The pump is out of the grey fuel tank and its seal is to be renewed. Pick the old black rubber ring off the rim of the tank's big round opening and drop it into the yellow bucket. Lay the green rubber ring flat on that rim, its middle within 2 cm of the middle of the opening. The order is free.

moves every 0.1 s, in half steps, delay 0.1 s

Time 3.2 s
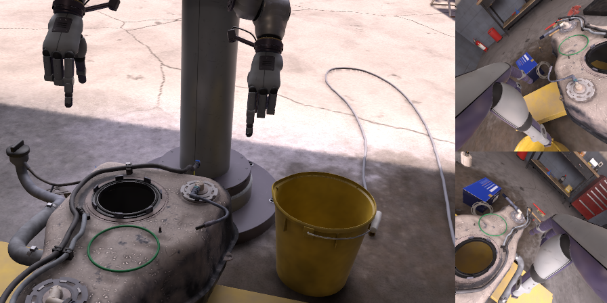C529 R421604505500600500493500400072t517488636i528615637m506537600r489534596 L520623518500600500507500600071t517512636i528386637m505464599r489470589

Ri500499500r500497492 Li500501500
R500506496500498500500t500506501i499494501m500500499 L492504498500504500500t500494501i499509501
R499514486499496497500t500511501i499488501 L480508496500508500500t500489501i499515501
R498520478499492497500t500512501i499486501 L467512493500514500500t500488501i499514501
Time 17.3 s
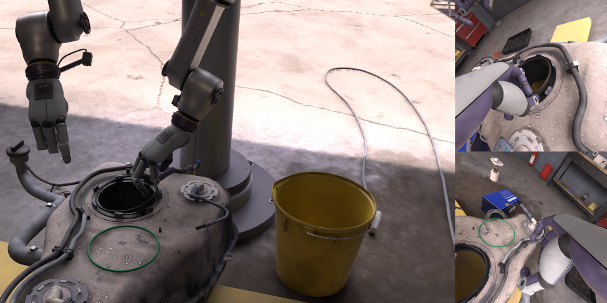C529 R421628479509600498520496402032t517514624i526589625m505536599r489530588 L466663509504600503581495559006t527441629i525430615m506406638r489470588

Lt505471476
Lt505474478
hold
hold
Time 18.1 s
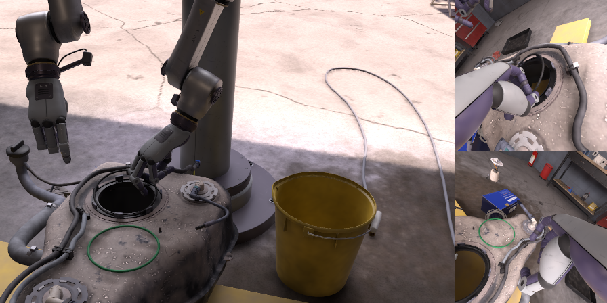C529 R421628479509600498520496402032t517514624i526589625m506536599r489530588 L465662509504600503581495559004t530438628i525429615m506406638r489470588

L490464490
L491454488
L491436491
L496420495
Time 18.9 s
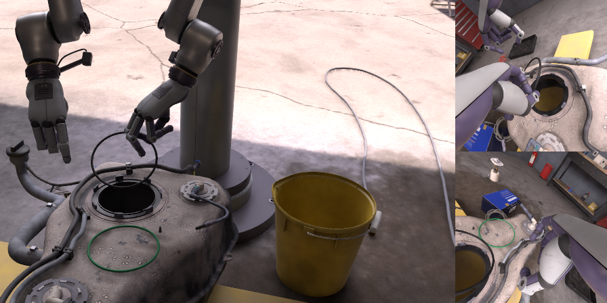C529 R421628479509600498520496402032t517514624i526589625m506536599r489530588 L466630509504600502578495562004t532438627i525428616m506406638r489470588

L582446534503478499500
L596476537503478499500
L603494541502478497500
L605504542502478497500
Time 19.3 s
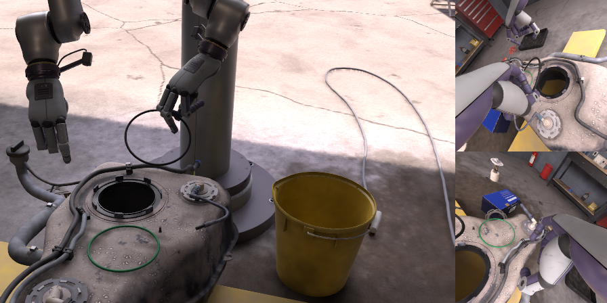C529 R421628479509600498520496402032t517514624i526589625m506536599r489530588 L486623517504600504567494574004t532438627i525428616m506406638r489470588

L607506541501478498500
L605508542503478499500
L603506541503478499500
L605508542501478498500
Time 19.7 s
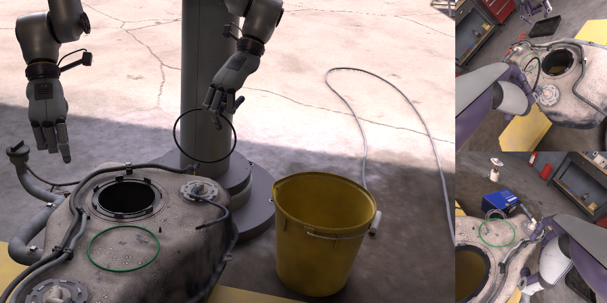C529 R421628479509600498520496402032t517514624i526589625m505536599r489530588 L509624526503600506554493584004t532437627i525428616m505406638r489470588

L603508541502478497500
L603510541502478497500
L603516541501478498500
R504502500 L599528539501478498500
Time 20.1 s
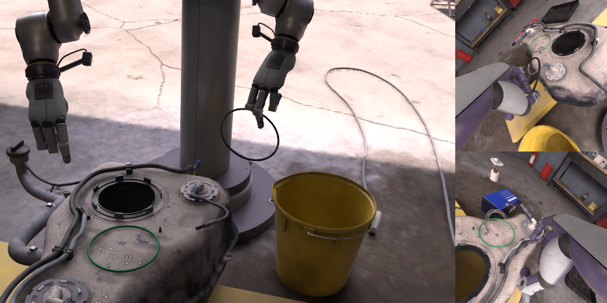C529 R421628479509600498520496402032t517514624i526589625m505536599r489530588 L531626535503600507539492592004t532437627i525428616m506406638r489470588

R524514497 L592544535503478499500
R549528495499498502500 L586558534503478499500
R569540495500496504500 L578572529501478498500
R580548492500496504500 L568582526501478498500
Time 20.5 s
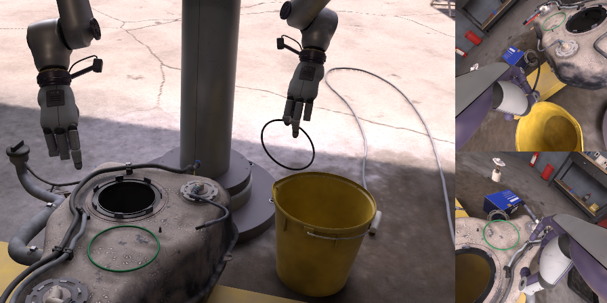C529 R430633478508600498521496402032t517514624i526589625m506536599r489530588 L550638542502600509523491597004t532437627i525428616m505406638r489470588

R582562493500496504500 L563590526501478498500
R572574494498496503500 L560590524501480498500
R549584498498496503500 L556588522501484498500
R523584499498496503500 L549578518500490500500
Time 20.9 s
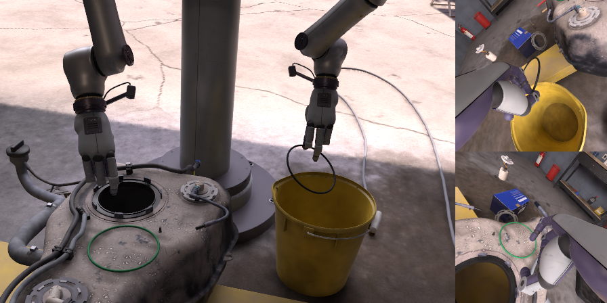C529 R445649477505600498524497403032t517514624i526589625m506536599r489530588 L563658548501599510509490599004t532437627i525428616m505406638r489470588

R507572499 L540562515
R502556501 L530546512
R498530499 L517524507
hold
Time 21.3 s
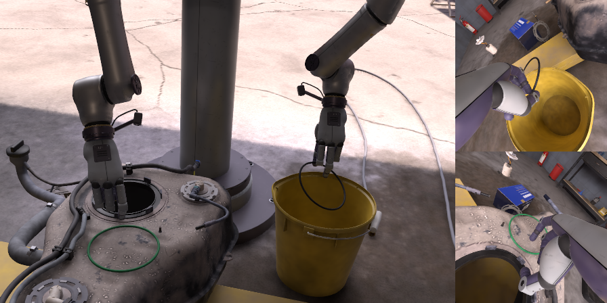C529 R446661477505600498526497403032t517514624i526589625m505536599r489530588 L570668550501599510507490599004t532437627i525428616m505406638r489470588

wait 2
R500500500
Lt500500501i500496498
Lt501525507i501494497
Lt504528508i501493498
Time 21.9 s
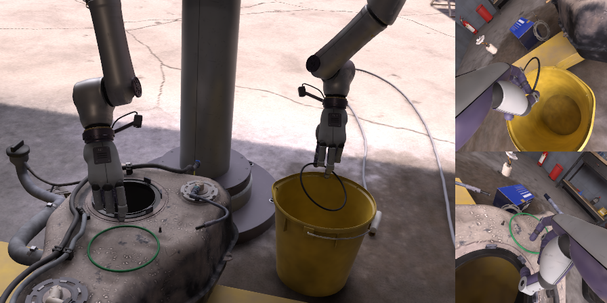C529 R446661477505600497525496403032t517514624i526589625m506536599r489530588 L570668550501599510507490599005t532438627i525426615m505406638r489470588

Lt501531508i499502504
Lt495531504i499506503
Lt492525502i499506503
Lt493516501i499507503
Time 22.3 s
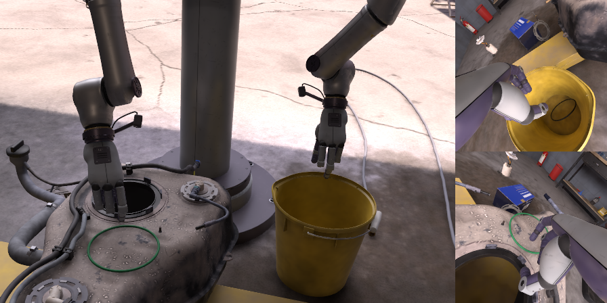C529 R446661477505600497525496403032t517514624i526589625m506536599r489530588 L570668550501599510507490599043t532476637i525427617m505406638r489470588

Lt496506500i499507502
Li499507502
Li499507502
Li499507501
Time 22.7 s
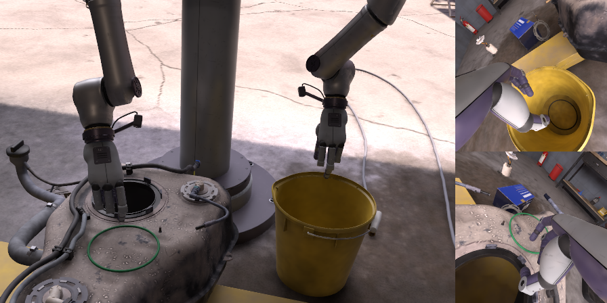C529 R446661477505600497525496403032t517514624i526589625m506536599r489530588 L570668550501599510507490599049t526486637i524435619m506406638r489470588

Li499507501
Li499507501
Li500505501
Li500502502
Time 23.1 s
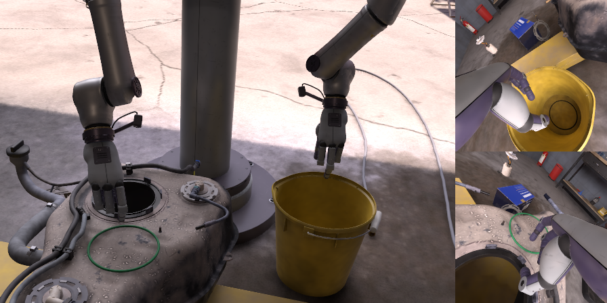C529 R446661477505600497525496403032t517514624i526589625m506536599r489530588 L570668550501599510507490599045t526486637i523444621m506406638r489470588

R502504501 Li500499503
R503508504 Li500498504
R503510504 Li500498504
R501510503 Li500497504
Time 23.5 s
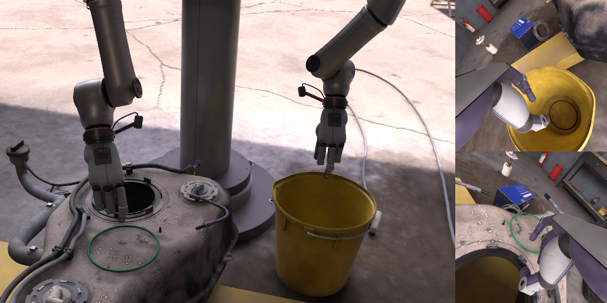C529 R446662477505600497525496403032t517514624i526589625m505536599r489530588 L570668550501599510507490599045t526486637i523443625m506406638r489470588

R503512504 Li500497504
R503510504499500502500 Li500496504
R502508501 Li500496503
R500508500 Li500496503
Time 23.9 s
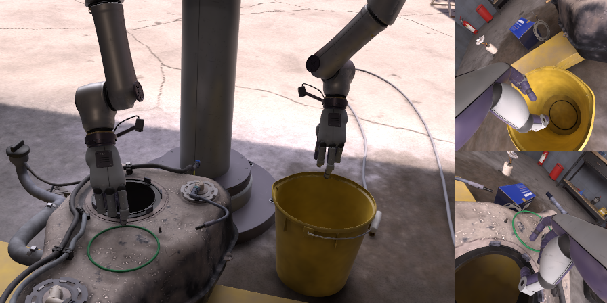C529 R447664478504600497525496403032t517514624i526589625m505536599r489530588 L570668550501599510507490599047t526486637i523439630m505406638r489470588

R500508500 Li500496503
R500508500 Li500496503
R500508500 Li500496503
R500508500 Li500496503
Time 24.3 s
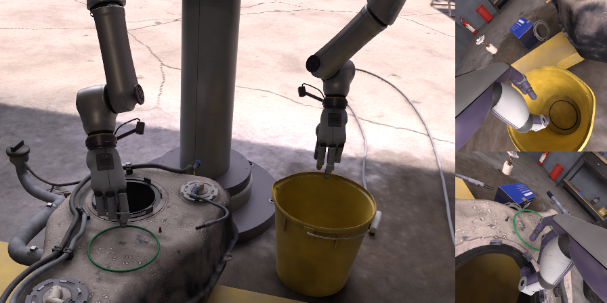C529 R447666478504600497526496403032t517514624i526589625m505536599r489530588 L570668550501599510507490599050t526486637i524434633m505406638r489470588

R500508500500500500500 Li500496502
R500508500 Li501495502
R500508500 Li501495502
R500508500 Li500497502
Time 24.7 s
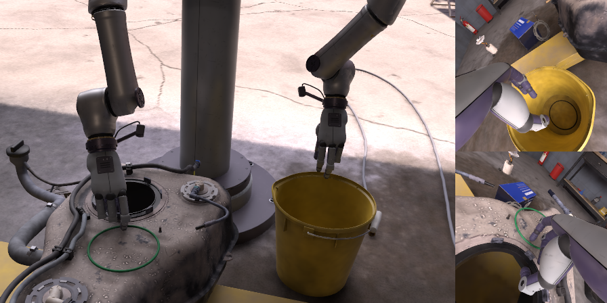C529 R447667478504600497526496403032t517514624i526589625m505536599r489530588 L570668550501599510507490599053t526486637i524429636m506406638r489470588

R500500500
hold
hold
hold
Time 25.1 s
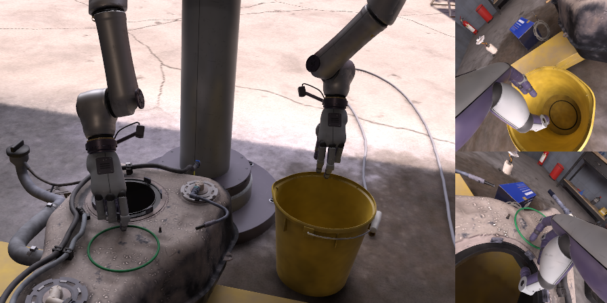C529 R447668478504600497526496403032t517514624i526589625m505536599r489530588 L570668550501599510507490599054t526486637i524427638m505406638r489470588

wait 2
R500498504
R497498510
R496498511
R497500514
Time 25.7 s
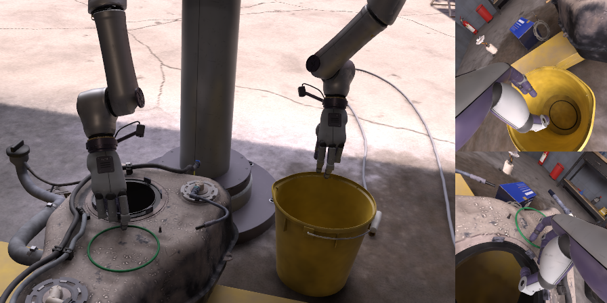C529 R446667479504600497525496403032t517514624i526589625m506536599r489530588 L570668550501599510507490599054t526486637i524427638m505406638r489470588

R497500514
R496500511
R499500506
hold
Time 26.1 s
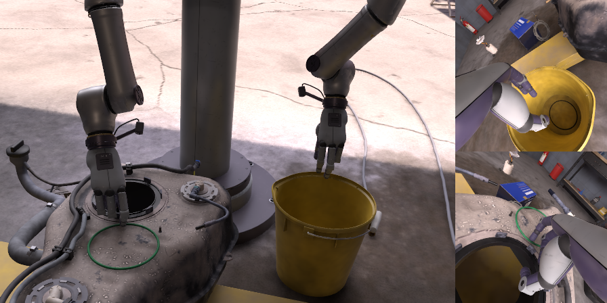C529 R446667481504600497525496403032t517514624i526589625m506536599r489530588 L570668550501599510507490599054t526486637i524427638m505406638r489470588

hold
hold
R500502504i500499500
R499502506503498499500
R498502508
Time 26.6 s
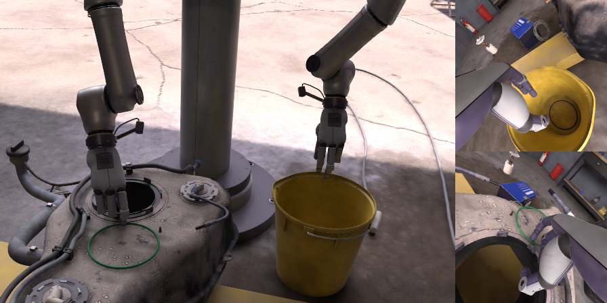C529 R446667482504600498526497404032t517514624i526589625m506536599r489530588 L570668550501599510507490599054t526486637i524427638m505406638r489470588

R498502508
Ri500499501
R499500502
R500500496
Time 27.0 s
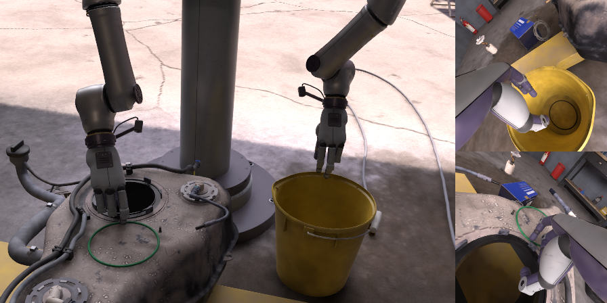C529 R445667483504600498526497404032t517514624i526589626m506536599r489530588 L570668550501599510507490599054t526486637i524427638m505406638r489470588

R502500488i500498500
R504500484
R503500486
R502500492i500501500
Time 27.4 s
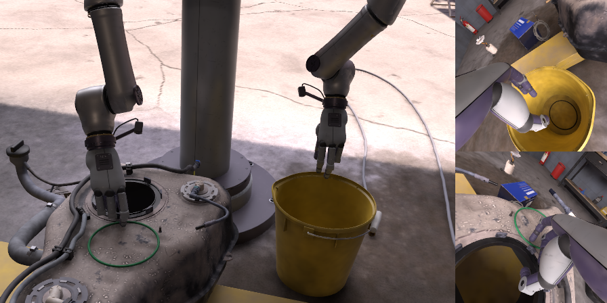C529 R446667480504600499526498404031t517514624i526587626m506536599r489530588 L570668550501599510507490599054t526486637i524427638m506406638r489470588

hold
hold
Rt500502495i500498495
R500500496499502502500t500506493i500495490
R499500493498502503500t500506493i500495490
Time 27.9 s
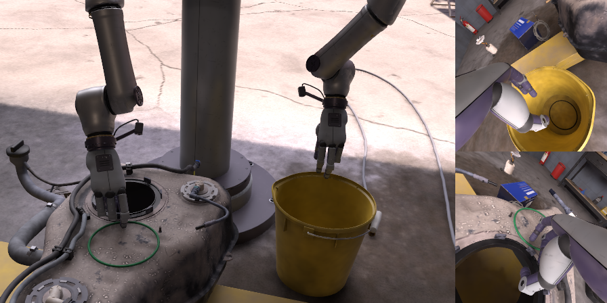C529 R446667480504600498526497404030t517515622i526587623m505536599r489530588 L570668550501599510507490599054t526486637i524427638m505406638r489470588

R501500494497500505500t500501499i500498497
R501500494500500504500t501506498i500494497m500499497r500500498
R502504497t500502499i500499498m500500499r500501500
R500506500t501505498i500496498m500500498r500500498
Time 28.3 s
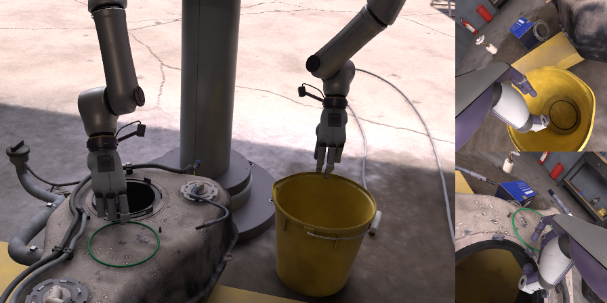C529 R446667478501600497526497403020t517521617i526581616m506536598r489531588 L570668550501599510507490599054t526486637i524427638m506406638r489470588

R499508502t500499499i500502499m500501501r500500501
R498508499
R500508500
R500508500
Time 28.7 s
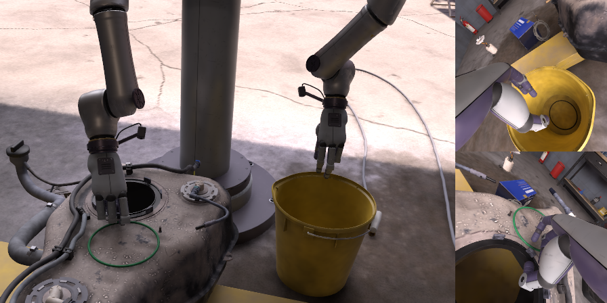C529 R446669478501600498526497403021t517522616i526582614m506536598r489531588 L570668550501599510507490599054t526486637i524427638m506406638r489470588

R500508500
R500508500
R500508500
R500500500
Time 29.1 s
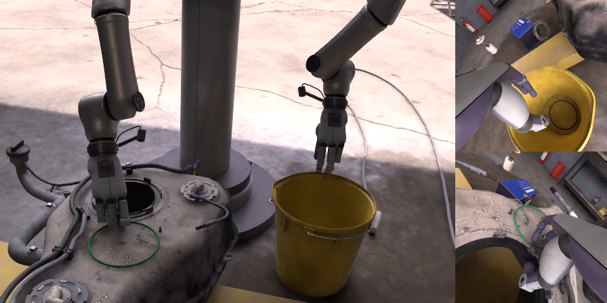C529 R446670478501600497526497403021t517522616i526581614m506536598r489531588 L570668550501599510507490599054t526486637i524427638m505406638r489470588

hold
hold
hold
hold
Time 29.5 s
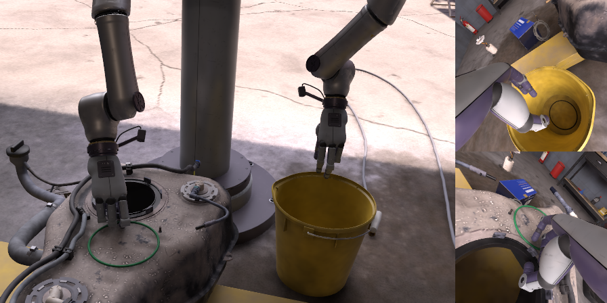C529 R446670478501600497526497403021t517522616i526582614m505536598r489531588 L570668550501599510507490599054t526486637i524427638m505406638r489470588

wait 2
R500500504
R499500506
R497500505
R497500505499500502500
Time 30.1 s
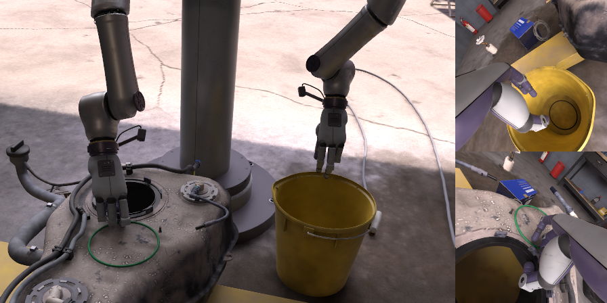C529 R446670479501600498525497403021t517522616i526582614m506536598r489531588 L570668550501599510507490599054t526486637i524427638m505406638r489470588

R499500506
R499500506
R498502508
R496502507
